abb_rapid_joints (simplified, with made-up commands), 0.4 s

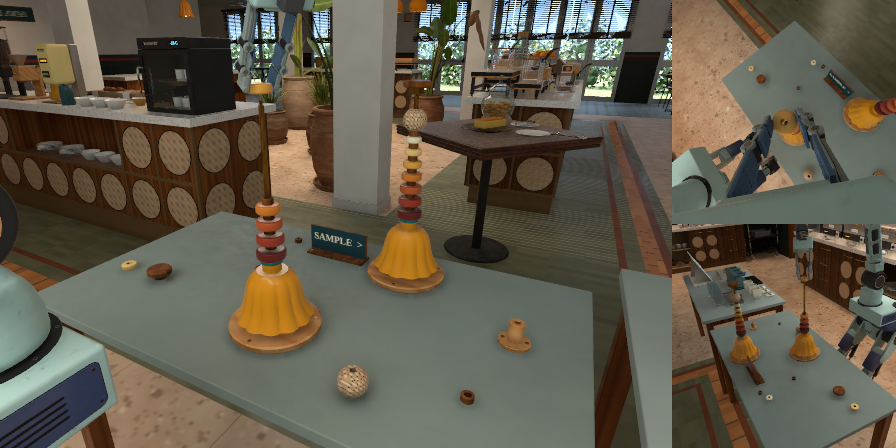R joints 1 7 -24 91 33 84 -94, 480 -34 486, 21 46 -86, 91 -42 0, 41. Torso joints 331. Base. Camera -106 -493 524, 81 44 -38, 48 -88 0
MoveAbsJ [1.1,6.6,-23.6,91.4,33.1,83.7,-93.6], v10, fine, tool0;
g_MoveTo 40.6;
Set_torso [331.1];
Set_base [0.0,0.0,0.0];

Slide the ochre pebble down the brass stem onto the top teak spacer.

MoveAbsJ [1.2,6.7,-23.5,93.4,33.2,81.9,-94.7], v40, fine, tool0;
g_MoveTo 30.9;
Set_base [0.0,0.1,0.0];
